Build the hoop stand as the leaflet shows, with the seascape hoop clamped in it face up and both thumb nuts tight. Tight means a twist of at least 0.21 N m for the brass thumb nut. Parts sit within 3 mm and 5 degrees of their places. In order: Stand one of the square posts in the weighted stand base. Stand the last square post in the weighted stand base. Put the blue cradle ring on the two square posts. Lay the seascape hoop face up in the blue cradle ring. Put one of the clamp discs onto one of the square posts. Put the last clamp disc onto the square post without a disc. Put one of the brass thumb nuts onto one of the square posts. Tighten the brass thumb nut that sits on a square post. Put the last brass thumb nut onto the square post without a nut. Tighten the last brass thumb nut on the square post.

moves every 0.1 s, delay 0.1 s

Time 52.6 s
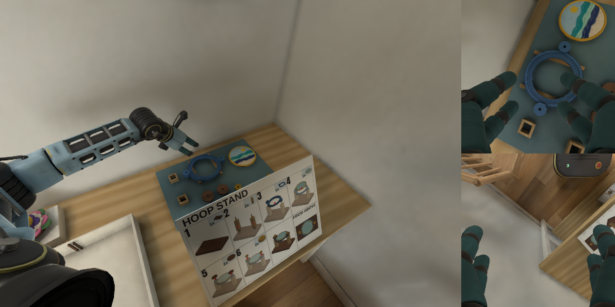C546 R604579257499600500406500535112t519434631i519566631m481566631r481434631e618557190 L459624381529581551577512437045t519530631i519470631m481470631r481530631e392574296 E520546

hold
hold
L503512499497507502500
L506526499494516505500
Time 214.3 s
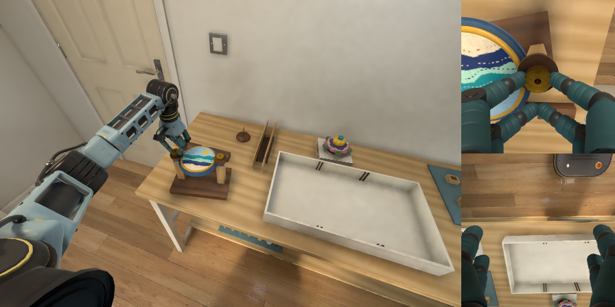C546 R603579257499600500406500535112t519434631i519566631m481566631r481434631e618557190 L450626379500600500409500542020t518518631i519481631m481494627r481506627e417582311 E520546

L507500491500576499500e494498498
L504500489500577499500
L502500488500577500500
L500500488500577500500
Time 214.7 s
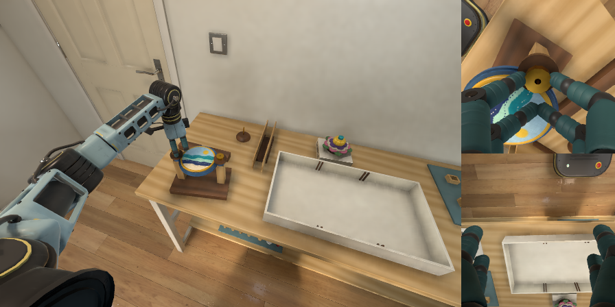C546 R603579257499600500406500535112t519434631i519566631m481566631r481434631e618557190 L452626377500600500473500596020t518518631i519481631m481494627r481506627e414581311 E520546

L498500488500576500500
L495500488500576500500
L493500489500576500500
L491500491499576500500
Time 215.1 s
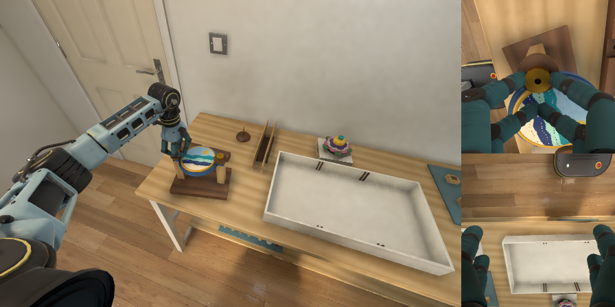C546 R604578257499600500406500535112t519434631i519566631m481566631r481434631e618557190 L452626374500600500547500588020t518518631i519481631m481494627r481506627e410579310 E520546

L490500493499576500500
L488500496499577500500
L488500498500577499500
L488500501500577499500
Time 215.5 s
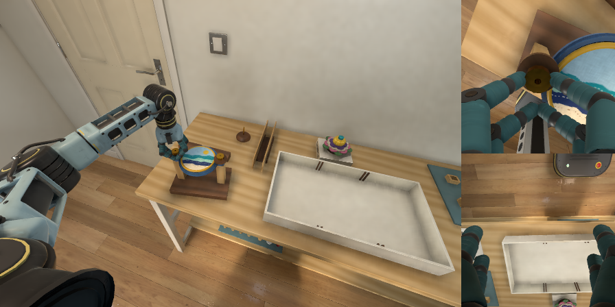C546 R604578257499600500406500535112t519434631i519566631m481566631r481434631e618557190 L449626371500600500599501511020t518518631i519481631m481494627r481506627e406576308 E520546

L488500502500576500500
L489500505500576500500
L491500507500576500500
L493500509500577500500
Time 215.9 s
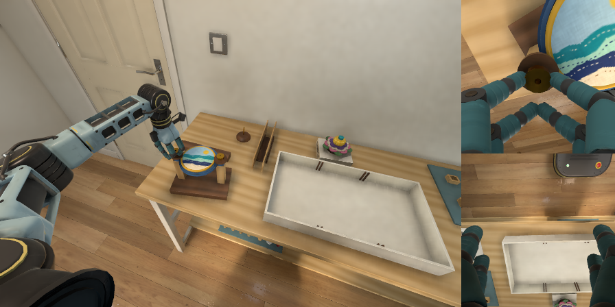C546 R604578257499600500406500535112t519434631i519566631m481566631r481434631e619557190 L445626372500600500573500431020t518518631i519481631m481494627r481506627e404574307 E520546

L495500509500577500500
L497500510500573500500
L499500507500552500500
L500500503500529500500
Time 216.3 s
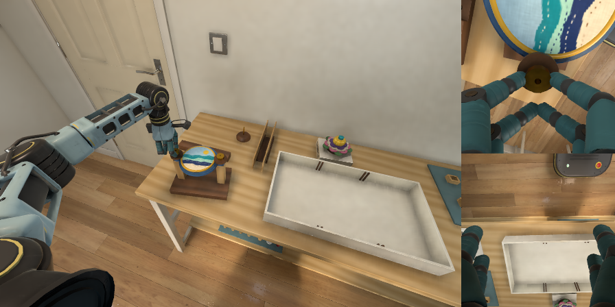C546 R604578257499600500406500535112t519434631i519566631m481566631r481434631e619557190 L444626376500600500497500400020t518518631i519481631m481494627r481506627e405572309 E520546

hold
L500500499
hold
hold
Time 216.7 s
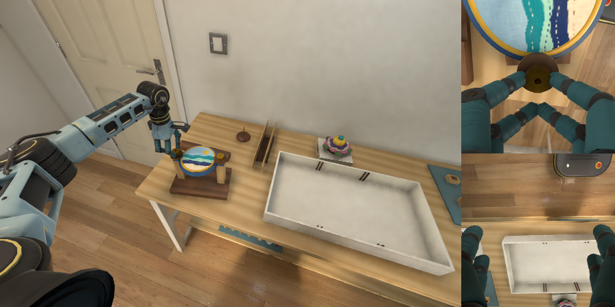C546 R604578257499600500406500535112t519434631i519566631m481566631r481434631e619557190 L444626376500600500481500402020t518518631i519481631m481494627r481506627e406572309 E520546

Lt500494498i500511496m500503498r500497498
Lt500499500i500499500m500501500r500501500
Lt500502500i500498500m500498500r500502500
Lt500504500i500496500m500496500r500504500
Lt500509500i500492500m500486502r500513502
Lt500509500m500484503r500515503
Lt500504500i500496500m500486503r500513503
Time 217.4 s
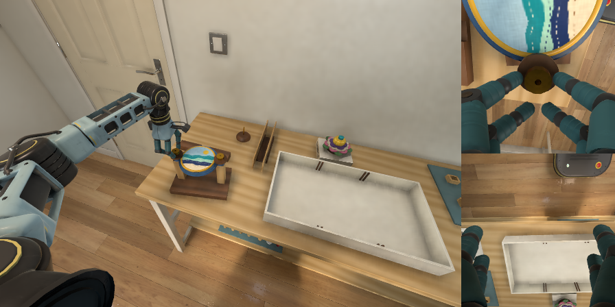C546 R604578257499600500406500535112t519434631i519566631m481566631r481434631e619557190 L444626376500600500481500402034t518525631i519475631m481486629r481514628e406572309 E520546

Lm500491502r500509502
L499499497500487500500m500495501
L499499494500464500500r500503501
L500499490500443500500m500498500r500502501
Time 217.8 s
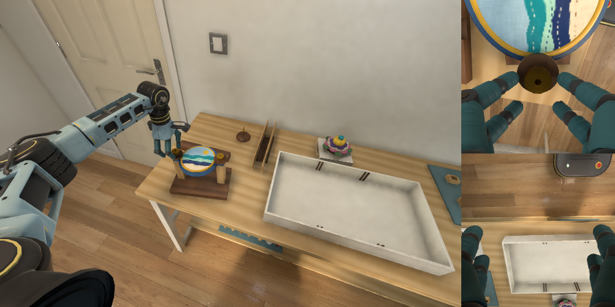C546 R604578257499600500406500535112t519434631i519566631m481566631r481434631e618557190 L444626376500600500488500401039t518527631i519472631m481475631r481525631e406572309 E520546

L502499488500430500500
L504499489500426500500r500501500
L506500490500424500500e500508497
L508499492500423500500
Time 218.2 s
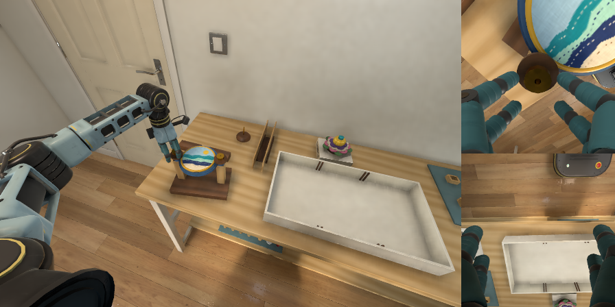C546 R604578257499600500406500535112t519434631i519566631m481566631r481434631e619557190 L444626373500600500551500414039t518527631i519472631m481473631r481527631e404573308 E520546

L510500493500423500500
L511500496500423500500
L512500498500424500500
L512499501500424500500
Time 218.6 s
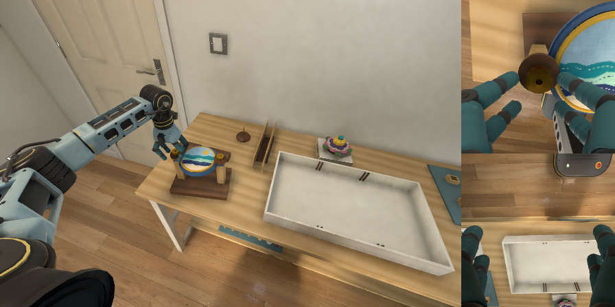C546 R604579257499600500406500535112t519434631i519566631m481566631r481434631e619557190 L447626371500600500599500483039t518527631i519472631m481473631r481527631e405575307 E520546

L510499503500424500500
L509499505500423500500
L507500507500423500500
L506500509500423500500
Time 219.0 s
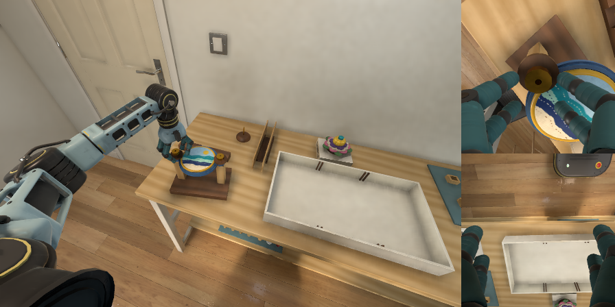C546 R604579257499600500406500535112t519434631i519566631m481566631r481434631e618557190 L451626372500600500569500572039t518527631i519472631m481473631r481527631e408578309 E520546

L504500510500424500500
L501499511500424500500
L498499511500424500500e515508505
L496499510500424500500
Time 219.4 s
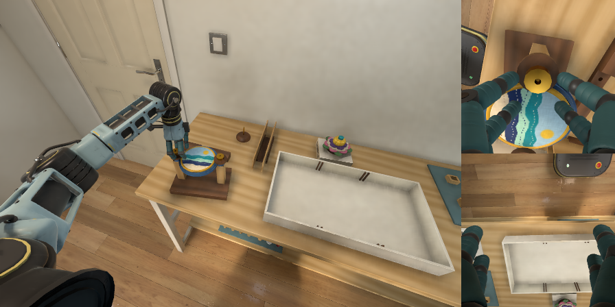C546 R603579257499600500406500535112t519434631i519566631m481566631r481434631e618557190 L453626376500600500489500599039t518527631i519472631m481473631r481527631e413579310 E520546

L494500509500424501500
L492500507500424501500
L489500505500423501500
L488500503501423500500
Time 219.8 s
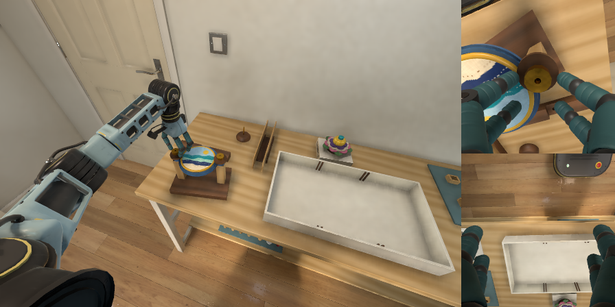C546 R603578257499600500406500535112t519434631i519566631m481566631r481434631e618557190 L451626379500600499417500556039t518527631i519472631m481473631r481527631e416581311 E520546

L487499501501423500500
L488499498500424500500e502509496
L488499496500424500500e503511495
L491500495500437500500t500489500i500512500m500512500r500488500
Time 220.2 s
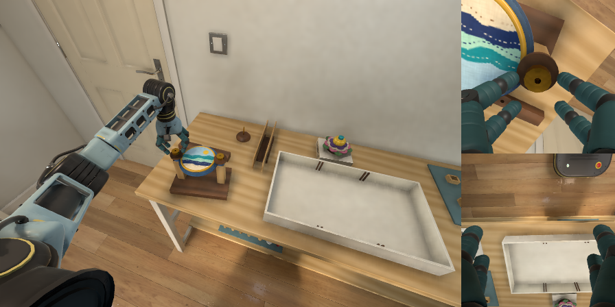C546 R604578257499600500406500535112t519434631i519566631m481566631r481434631e618557190 L447626380500600500404500473039t518527631i519472631m481473631r481527631e417583311 E520546

L494500496500460500500
L497500497500481500500t500499500i500503500m500502500r500498500
Lt500496498i500508497m500507497r500493497
Lt500491497i500515494m500513495r500487495
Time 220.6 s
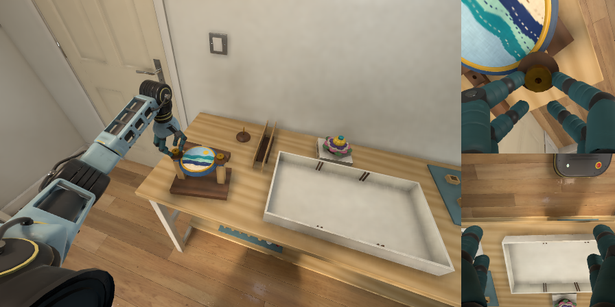C546 R603579257499600500406500535112t519434631i519566631m481566631r481434631e618557190 L445626379500600500425500434024t518520631i519480632m481482631r481518631e417586309 E520546

Lt500487496i500520492m500518493r500482493
L501499500500513500500i500518493m500513495
L504499502500536500500t500487496i500520493m500508497r500492497
L508499503500558500500
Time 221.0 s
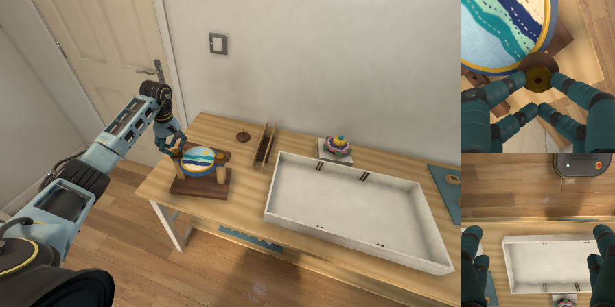C546 R604579257499600500406500535112t519434631i519566631m481566631r481434631e618557190 L445626379500600500422500438020t518518630i519482631m481494626r481506626e417586309 E520546

L510499502500570500500i500520492
L511499500500575500500
L511499498500576500500
L511499495500577500500
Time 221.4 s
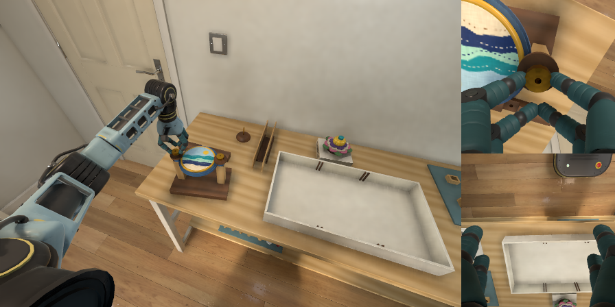C546 R603579257499600500406500535112t519434631i519566631m481566631r481434631e618557190 L449626380500600500401500510020t518518630i519482631m481494627r481506627e417583311 E520546

L510499493500577500500
L508499491500576499500
L506499489500576499500
L504499488500576500500
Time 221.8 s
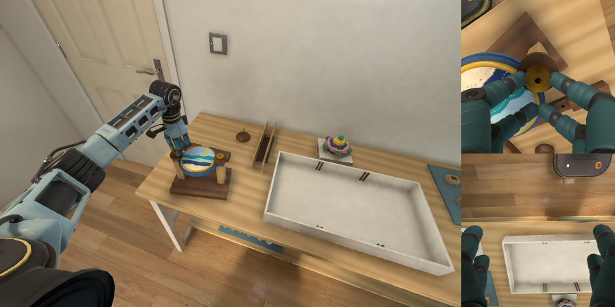C546 R603579257499600500406500535112t519434631i519566631m481566631r481434631e618557190 L452626378500600500435500576020t518518630i519482631m481494627r481506627e416581311 E520546

L501499487500577500500e490497496
L499499487500577500500
L496499487500577500500
L494499488500576500500
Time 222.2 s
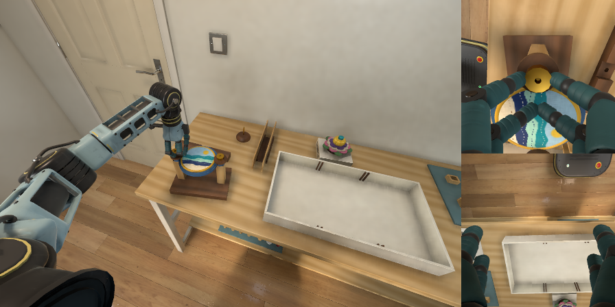C546 R603579257499600500406500535112t519434631i519566631m481566631r481434631e618557190 L453626374500600500527500596020t518518630i519482631m481494627r481506627e412579310 E520546

L492499490500576500500
L490499492499576500500
L488499494499577500500
L488499497500577500500
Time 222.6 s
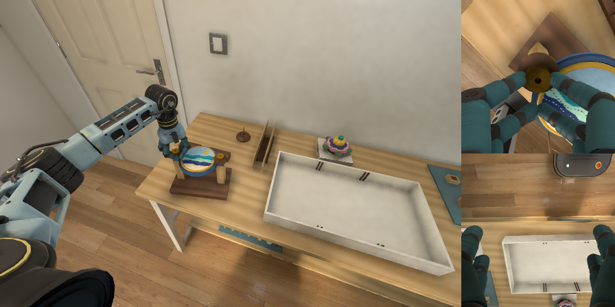C546 R604579257499600500406500535112t519434631i519566631m481566631r481434631e618557190 L450626371500600500591500542020t518518630i519482631m481494627r481506627e407577308 E520546

L488499499500577500500
L488499501500576500500
L489499504500576500500
L490499506500576500500
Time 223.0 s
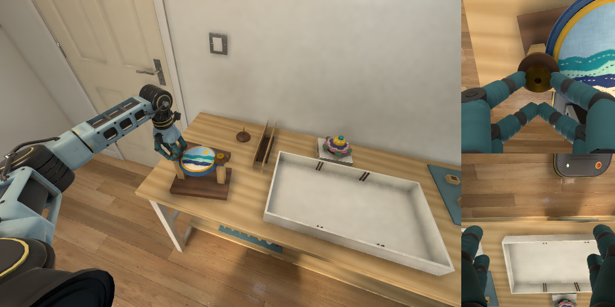C546 R604579257499600500406500535112t519434631i519566631m481566631r481434631e619557190 L447626371500600500595500468020t518518630i519482631m481494627r481506627e404574307 E520546

L491499508500577500500
L494499509500577500500
L496499510500577500500
L499499509500564500500
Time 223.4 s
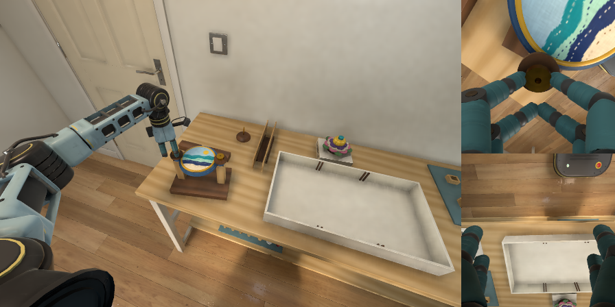C546 R604579257499600500406500535112t519434631i519566631m481566631r481434631e619557190 L444626374500600500527500404020t518518630i519482631m481494627r481506627e405573308 E520546

L500499506500541500500
L500499502
hold
hold
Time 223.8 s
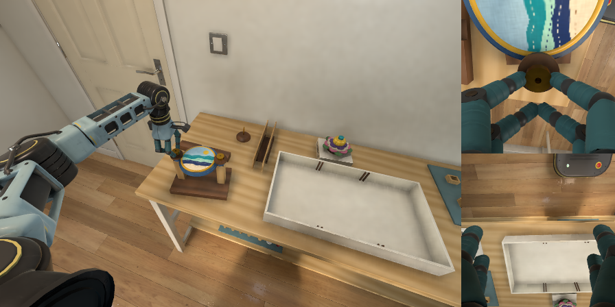C546 R604579257499600500406500535112t519434631i519566631m481566631r481434631e619557190 L444626376500600500481500402020t518518630i519482631m481494627r481506627e406572309 E520546

hold
Lt500491497i500515494m500505498r500495498
Lt500497499i500505498m500502499r500498499
Lt500501500i500499500m500499500r500501500
Lt500503500i500497500m500497500r500503500
Lt500505500i500495500m500495500r500505500
Lt500509500i500491500m500486503r500514503
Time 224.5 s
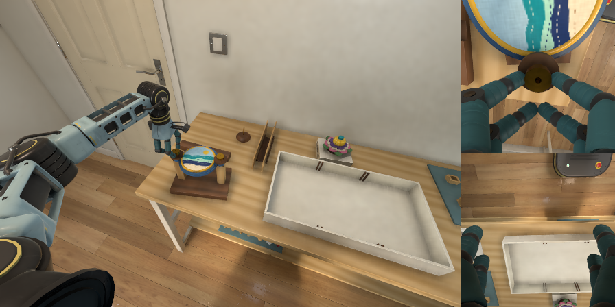C546 R604579257499600500406500535112t519434631i519566631m481566631r481434631e618557190 L444626376500600500481500402026t518521631i519479631m481492627r481508627e406572309 E520546

Lt500506500i500494500m500485503r500515503
Lt500503500i500497500m500487503r500513503
Lm500492502r500508502
Lm500495501r500505501
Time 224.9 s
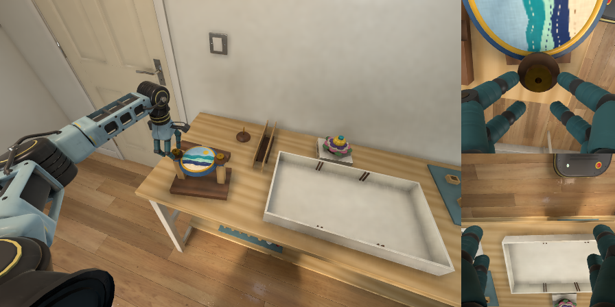C546 R604579257499600500406500535112t519434631i519566631m481566631r481434631e618557190 L444626376500600500481500402039t518527631i519473631m481477630r481523630e406572309 E520546

L500499498500496500500
L499499495500477500500
L500499492500455500500
L501499490500438500500
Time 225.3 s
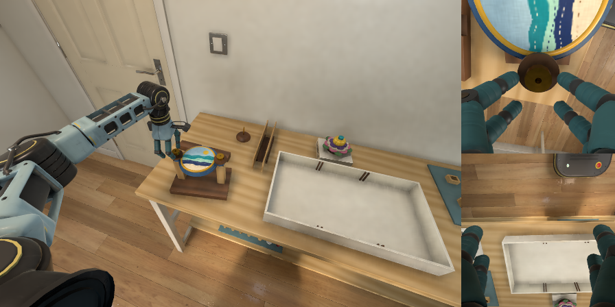C546 R604579257499600500406500535112t519434631i519566631m481566631r481434631e618557190 L444626376500600500493500400039t518527631i519473631m481474631r481526631e406572309 E520546

L503499489500430500500
L505499489500428500500
L507500490500427500500
L508499492500427500500e502509498
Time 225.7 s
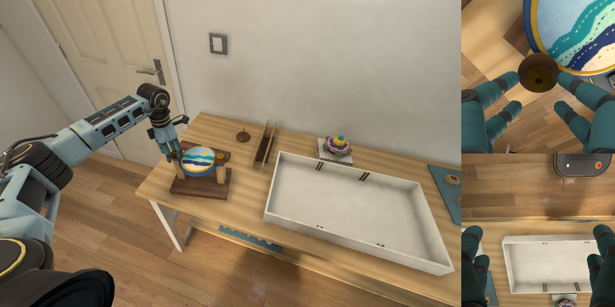C546 R604579257499600500406500535112t519434631i519566631m481566631r481434631e619557190 L445626373500600500565500424039t518527631i519473631m481474631r481527631e404573308 E520546

L510500494500427500500
L511500496500427500500
L511500499500427500500
L511499501500427500500
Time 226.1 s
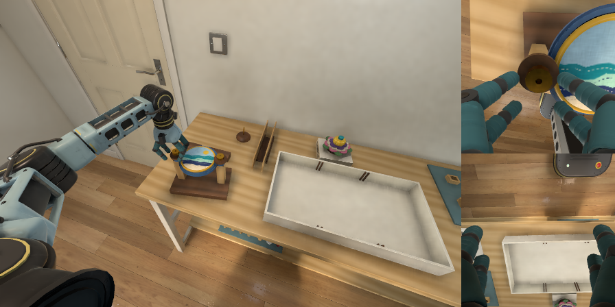C546 R604579257499600500406500535112t519434631i519566631m481566631r481434631e619557190 L448626371500600500600500497039t518527631i519473631m481474631r481527631e405575307 E520546

L510499503500427500500
L509500505500427500500
L507500507500427500500
L505500508500427501500
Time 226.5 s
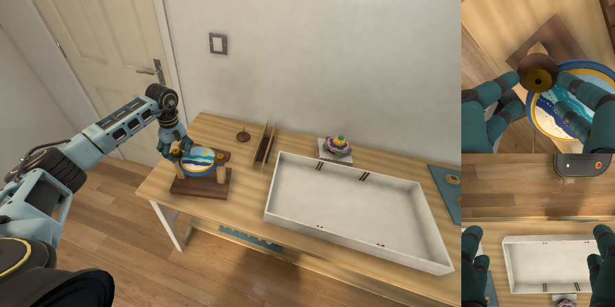C546 R604579257499600500406500535112t519434631i519566631m481566631r481434631e618557190 L451626372500600500570500571039t518527631i519473631m481474631r481527631e408578309 E520546

L504499510500427500500
L501499510501427501500
L499499510501427500500
L496500510500427500500
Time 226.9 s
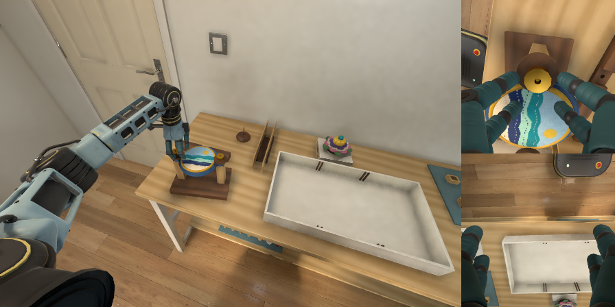C546 R604579257499600500406500535112t519434631i519566631m481566631r481434631e618557190 L453626375500600500505500600039t518527631i519473631m481474631r481527631e412579310 E520546

L495500509500427500500e513507503
L493500508500427500500
L491500506500427501500
L489500504500427501500
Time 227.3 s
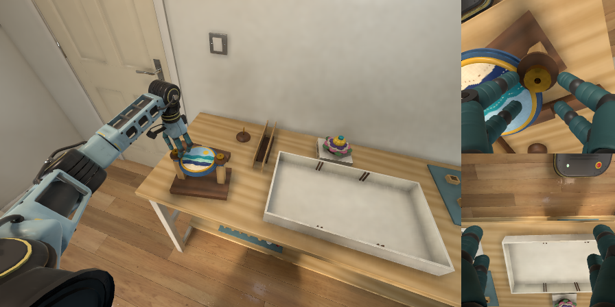C546 R603579257499600500406500535112t519434631i519566631m481566631r481434631e618557190 L451626379500600500423500563039t518527631i519473631m481473631r481527631e416581311 E520546

L488499501500427500500
L488499499501427500500
L488499497500427500500
L489499495500427500500
